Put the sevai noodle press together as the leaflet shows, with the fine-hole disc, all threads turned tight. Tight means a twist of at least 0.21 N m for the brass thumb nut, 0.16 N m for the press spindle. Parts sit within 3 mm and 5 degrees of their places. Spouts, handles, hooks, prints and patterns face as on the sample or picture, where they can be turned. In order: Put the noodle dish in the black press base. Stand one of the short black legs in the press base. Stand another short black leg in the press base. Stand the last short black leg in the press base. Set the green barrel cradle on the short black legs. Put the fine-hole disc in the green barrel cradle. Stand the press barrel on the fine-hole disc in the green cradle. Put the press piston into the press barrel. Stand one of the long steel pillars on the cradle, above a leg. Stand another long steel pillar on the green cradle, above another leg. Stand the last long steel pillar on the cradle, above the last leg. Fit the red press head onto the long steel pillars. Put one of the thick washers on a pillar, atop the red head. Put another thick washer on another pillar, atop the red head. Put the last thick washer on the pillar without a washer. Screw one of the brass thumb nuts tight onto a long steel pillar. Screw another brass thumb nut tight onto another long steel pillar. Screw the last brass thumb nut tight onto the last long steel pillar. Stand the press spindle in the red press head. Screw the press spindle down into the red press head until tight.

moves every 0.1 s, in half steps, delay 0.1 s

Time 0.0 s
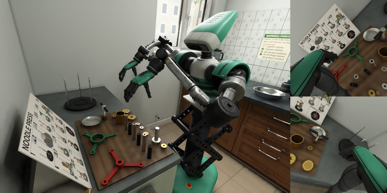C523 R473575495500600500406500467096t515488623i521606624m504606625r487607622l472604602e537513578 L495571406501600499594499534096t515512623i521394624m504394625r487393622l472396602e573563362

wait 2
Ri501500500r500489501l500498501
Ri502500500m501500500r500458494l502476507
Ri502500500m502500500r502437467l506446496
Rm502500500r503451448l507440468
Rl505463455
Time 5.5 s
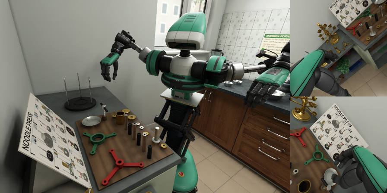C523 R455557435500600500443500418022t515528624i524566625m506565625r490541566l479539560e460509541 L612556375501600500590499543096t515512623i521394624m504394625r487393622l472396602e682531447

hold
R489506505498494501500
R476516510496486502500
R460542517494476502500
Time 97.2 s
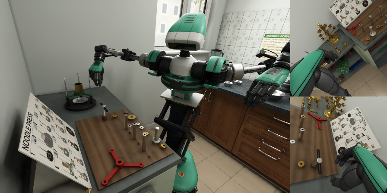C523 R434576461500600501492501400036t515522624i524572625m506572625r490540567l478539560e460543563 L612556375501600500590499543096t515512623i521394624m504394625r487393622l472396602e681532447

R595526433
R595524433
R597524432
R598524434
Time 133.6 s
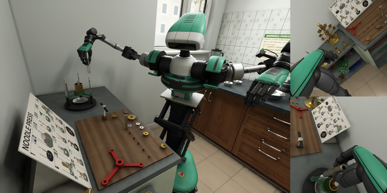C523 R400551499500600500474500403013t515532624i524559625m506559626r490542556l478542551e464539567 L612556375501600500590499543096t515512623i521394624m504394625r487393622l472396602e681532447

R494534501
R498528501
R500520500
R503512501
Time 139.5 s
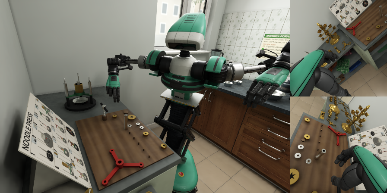C523 R464593437500600501518501402032t514523624i524570625m507570625r491540566l478539560e449556540 L612556375501600500590499543096t515512623i521394624m504394625r487393622l472396602e681532447

R565544439498488501500
R545542459498492501500
R525530478500494500500
R509514492
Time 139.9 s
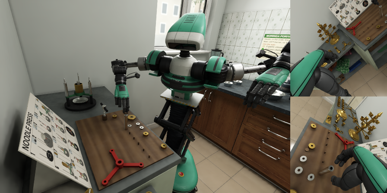C523 R475601427499600501525501403032t514523624i524570625m507570625r491540566l478539560e448561530 L612556375501600500590499543096t515512623i521394624m504394625r487393622l472396602e681532447

hold
hold
hold
hold
R500514500
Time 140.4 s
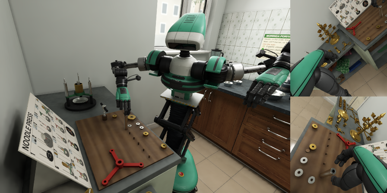C523 R476603425499600501526501404032t514523624i524570625m507570625r491540566l478539560e448562529 L612556375501600500590499543096t515512623i521394624m504394625r487393622l472396602e681532447

R500530500
R501546502
R500552500t501503500i500497500m500498500
R500550500t501508500i500492500m500493500
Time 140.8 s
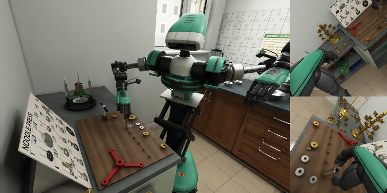C523 R476609426500600501527502404032t514523624i524570625m507570625r491540566l478539560e448564529 L612556375501600500590499543096t515512623i521394624m504394625r487393622l472396602e681532447

R500538500t500511500i500488500m500489500
R500520500t500510500i500495500m500490500
Rt500503500i500495500m500496500
Rt500501499i500498499m500500499
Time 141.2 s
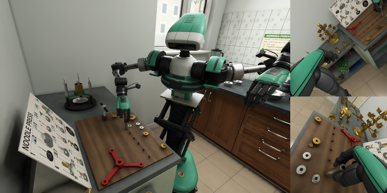C523 R476616426499600501527501404014t515532625i524560626m507561626r491540566l478539560e449566529 L612556375501600500590499543096t515512623i521394624m504394625r487393622l472396602e681532447

Rt501505498i499496499m499498499r499500498l501500499
Rt501510496i499496498m499496498r500500497l501500497
Rt501507498i499497499m500497499r500500497
Rt500507498m500497499r500500497l501500497
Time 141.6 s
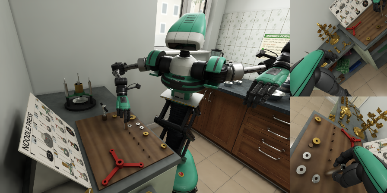C523 R476616426499600501527502404012t515533624i524559625m506561625r490540564l479539557e449566529 L612556375501600500590499543096t515512623i521394624m504394625r487393622l472396602e681532447

R500496500i499496499r500500497l501500497
R500488500r500500497
R500468500r500500497l500500498
R500442500
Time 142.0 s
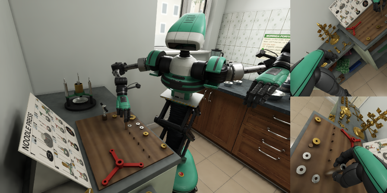C523 R476615426499600501527502404013t515533624i524559625m506561625r491540560l480539554e449566529 L612556375501600500590499543096t515512623i521394624m504394625r487393622l472396602e681532447

R492418508498504501500m500496498r500501497l500501498
R478404520500510500500t501508498
R458404540500516500500t501509498i499495499m500495498
R440416554500522500500t501510497r499501499l500501499
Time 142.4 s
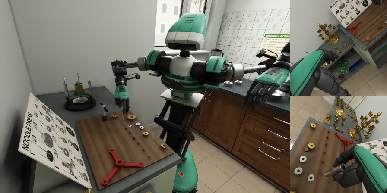C523 R472596429499600501521501402012t515533624i524559625m506561625r491541557l479540552e448559533 L612556375501600500590499543096t515512623i521394624m504394625r487393622l472396602e681532447

R426430567500526500500i499494498
R420440572501528497500r499501499
R419444574502530499500r500501499l500501499
R419448574500532500500
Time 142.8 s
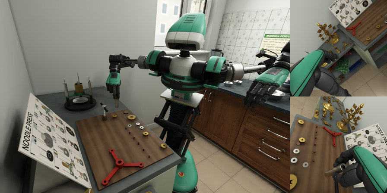C523 R457583443500600500502500400012t515533624i524559625m506561625r490542557l478541551e452550550 L612556375501600500590499543096t515512623i521394624m504394625r487393622l472396602e681532447

R419448574500532500500
R417450575500530500500
R417448575502530499500e536476552
R416448573502530499500
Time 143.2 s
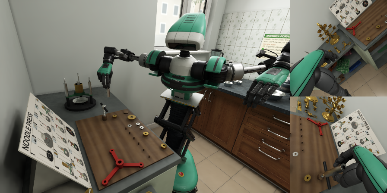C523 R440573458500600500480500402012t515533624i524559625m506561625r490542556l478542551e460542563 L612556375501600500590499543096t515512623i521394624m504394625r487393622l472396602e681532447

R416448573500530500500
R417450575501532502500
R417448575501532502500
R417448575502532499500
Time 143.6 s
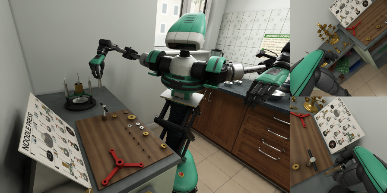C523 R426564472500600500462500408012t515533624i524559625m506561625r490542556l478542551e465539568 L612556375501600500590499543096t515512623i521394624m504394625r487393622l472396602e681532447

R417448575500530500500
R419450574500530500500
R418448572501530502500
R419448574503532501500
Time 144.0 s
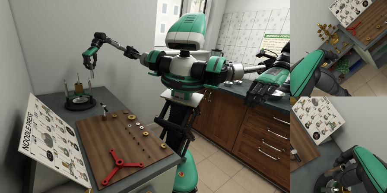C523 R408553489501600499441500419012t515533624i524559625m506561625r490542556l478542551e467538571 L612556375501600500590499543096t515512623i521394624m504394625r487393622l472396602e681532447

R417448575503532501500
R416448573501530502500
R416448573501530502500
R416450573501532502500
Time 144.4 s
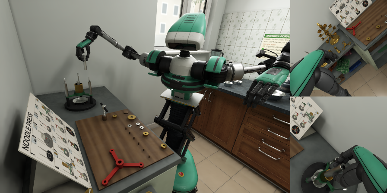C523 R391543504500600500425500433012t515533624i524559625m506561625r490542556l478542551e463538566 L612556375501600500590499543096t515512623i521394624m504394625r487393622l472396602e681532447

R414458574501532502500
R413474577501532502500
R423506568502530499500
R438544553502524499500
